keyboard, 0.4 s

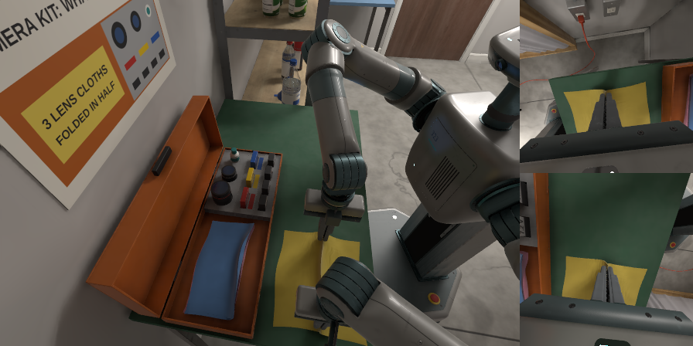R 159 670 344, -1 100 -2, 99 0 -17, 3. L 121 670 133, 1 100 3, -99 0 17, 3. Base. Camera 1503, -1 76 65, 100 2 0

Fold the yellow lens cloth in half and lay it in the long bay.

R> a1 r36 L> d1 r36 w1
